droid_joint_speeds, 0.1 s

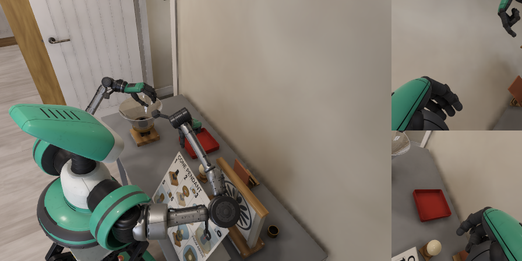R joints 94 44 -55 120 78 -95 46, 431 -78 372, 0 2 -100, 91 42 1, 45, tips 15 6 125, 15 88 126, 6 44 74, -10 40 66, -21 39 59. L joints 31 44 13 106 99 -75 -36, 507 262 339, 37 -51 -77, -45 63 -63, 35, tips 15 -22 124, 21 -72 125, 4 -72 125, -12 -72 121, -28 -75 109. Torso joints 264. Base. Camera -140 -662 1141, 55 51 -66, 70 -72 2

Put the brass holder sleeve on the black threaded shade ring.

[-0.02, 0.02, 0.01, -0.01, 0.00, 0.02, -0.03, 0.53, 0.000, 0.000, 0.000, 0.000, 0.000, 0.000, 0.000, 0.000, 0.000, 0.000, 0.000, 0.000, 0.000, 0.000, 0.000, 0.02, 0.00, -0.04, -0.01, -0.02, 0.01, 0.01, 0.64, 0.000, 0.000, 0.000, 0.000, 0.000, 0.000, 0.000, 0.000, 0.000, 0.000, 0.000, 0.000, 0.000, 0.000, 0.000, 0.000, -0.030, -0.175, 0.00]
